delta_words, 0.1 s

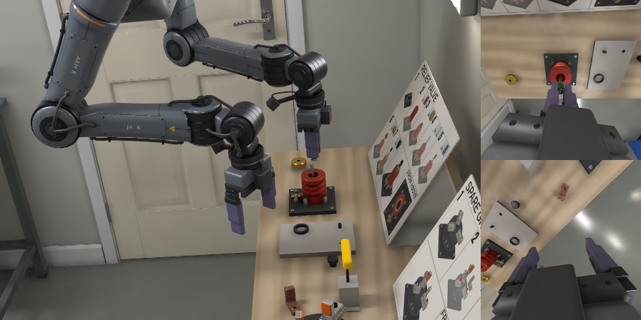R -69 860 1298, 0 100 0, -62 0 -78, 94. L 75 892 1598, 0 100 1, -26 0 -97, 13. Base. Camera 1043, -6 49 87, 99 11 0

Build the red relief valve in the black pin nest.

R right 0 L left 4 down 4 away 1 close 5 B500500500
